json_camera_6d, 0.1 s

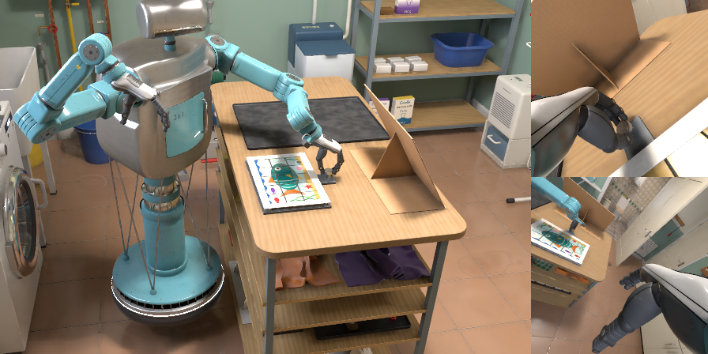R -316 -142 1555, -2 86 52, 98 12 -16, 96, tips 15 -12 123, 21 106 124, 4 106 125. L 213 -24 2004, -2 86 52, -98 9 -18, 23, tips 15 -27 124, 24 -64 126, 6 -65 125. Base. Camera 1050, 2 -86 -52
{"right": {"position": [-0.316, -0.142, 1.555], "rotation": [0.195, -0.502, 0.843, 0.981, 0.119, -0.156], "gripper": 0.096, "thumb": [0.015, -0.012, 0.123], "index": [0.021, 0.106, 0.124], "middle": [0.004, 0.106, 0.125]}, "left": {"position": [0.213, -0.024, 2.004], "rotation": [0.198, 0.510, -0.837, -0.980, 0.088, -0.178], "gripper": 0.023, "thumb": [0.015, -0.027, 0.124], "index": [0.024, -0.064, 0.126], "middle": [0.006, -0.065, 0.125]}, "base": [0.000, 0.000, 0.000]}

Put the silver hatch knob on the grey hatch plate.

{"right": {"position": [-0.316, -0.142, 1.555], "rotation": [0.195, -0.502, 0.843, 0.981, 0.118, -0.156], "gripper": 0.096, "thumb": [0.015, -0.012, 0.123], "index": [0.021, 0.106, 0.124], "middle": [0.004, 0.106, 0.125]}, "left": {"position": [0.213, -0.024, 2.002], "rotation": [0.077, 0.512, -0.856, -0.997, 0.020, -0.078], "gripper": 0.008, "thumb": [0.016, -0.038, 0.121], "index": [0.023, -0.059, 0.124], "middle": [0.006, -0.059, 0.123]}, "base": [0.000, 0.000, 0.000]}
